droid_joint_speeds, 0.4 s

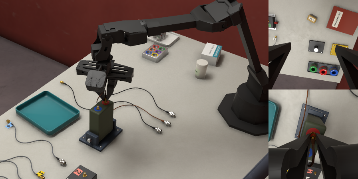R joints 43 28 67 0 86 -64, 417 -139 955, -2 -1 -100, -96 -28 2, 7. L joints -2 -1 77 4 106 -2, 397 470 1119, -3 -7 -100, 1 100 -7, 66. Camera -73 715 1734, 34 -72 -60, -88 -47 6

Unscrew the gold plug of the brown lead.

[0.00, 0.00, 0.00, 0.00, 0.01, -0.36, 1.00, 0.00, 0.00, 0.00, 0.00, 0.00, 0.00, 0.00]
